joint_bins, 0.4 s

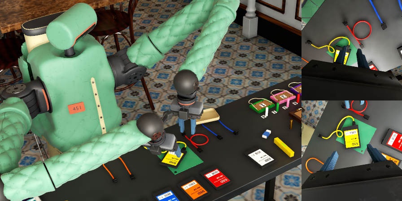R joints 94 27 -82 113 -64 75 -43, 581 118 85, -29 40 -87, 79 61 2, 90. L joints -27 129 36 136 117 -68 10, 521 255 84, 0 1 -100, 79 62 0, 32. Torso joints 464. Camera 1669 -486 1118, -74 39 -55, 50 86 -7

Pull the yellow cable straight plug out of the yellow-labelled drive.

124 128 126 132 125 118 140 209 117 135 131 129 122 137 125 74 128
